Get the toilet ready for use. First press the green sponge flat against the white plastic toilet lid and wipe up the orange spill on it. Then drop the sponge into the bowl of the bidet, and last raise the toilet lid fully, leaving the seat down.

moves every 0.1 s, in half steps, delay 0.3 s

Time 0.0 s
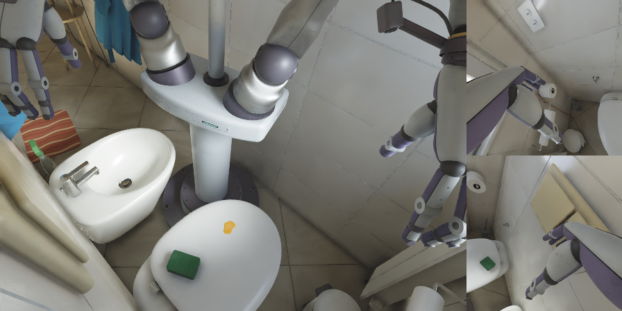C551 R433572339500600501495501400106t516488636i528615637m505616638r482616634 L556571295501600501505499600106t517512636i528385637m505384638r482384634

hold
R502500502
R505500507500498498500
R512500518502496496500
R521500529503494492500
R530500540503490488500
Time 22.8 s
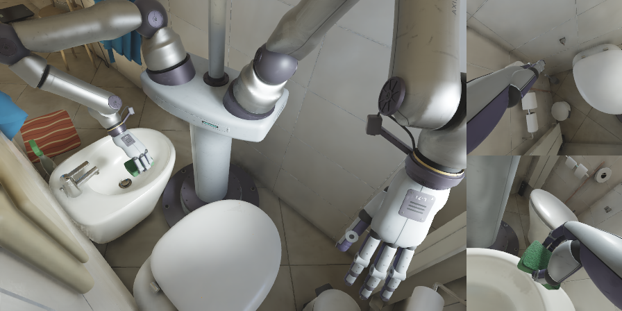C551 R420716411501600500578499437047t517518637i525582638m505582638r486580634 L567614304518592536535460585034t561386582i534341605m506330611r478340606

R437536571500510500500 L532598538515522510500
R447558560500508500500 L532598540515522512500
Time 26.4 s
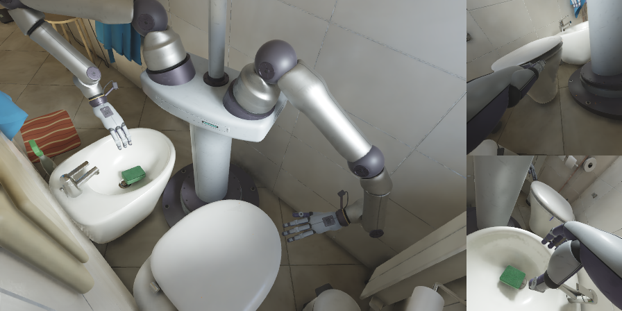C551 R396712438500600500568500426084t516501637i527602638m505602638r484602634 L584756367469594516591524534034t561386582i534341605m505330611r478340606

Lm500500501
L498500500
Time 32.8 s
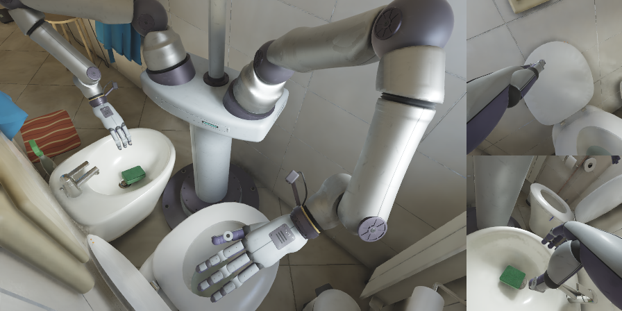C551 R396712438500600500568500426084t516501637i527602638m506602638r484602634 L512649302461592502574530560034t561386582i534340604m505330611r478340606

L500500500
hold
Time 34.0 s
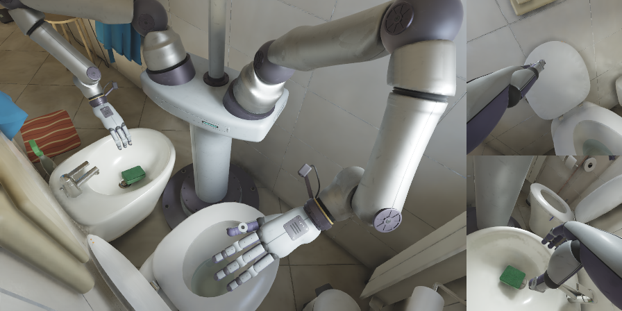C551 R396712438500600500568500426084t516501637i527602638m505602638r484602634 L518649305461592503574530560034t561386582i534340604m506330611r478340606

hold
hold
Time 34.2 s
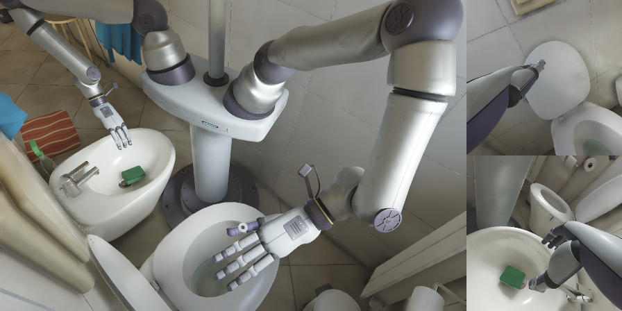C551 R396712438500600500568500426084t516501637i527602638m505602638r484602634 L518649305461592503574530560034t561386582i534340604m505330611r478340606

hold
hold
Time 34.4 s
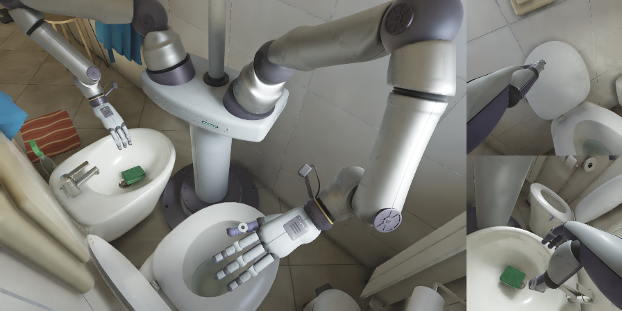C551 R396712438500600500568500426084t516501637i527602638m506602638r484602634 L518649305461592503574530560034t561386582i534340604m506330611r478340606

hold
hold
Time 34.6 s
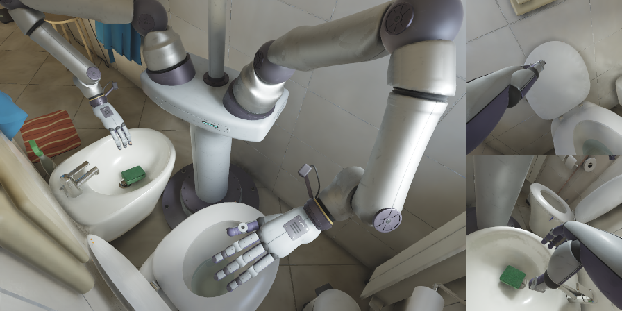C551 R396712438500600500568500426084t517501637i527602638m506602638r484602634 L518649305461592503574530560034t561386582i534340604m505330611r478340606

done
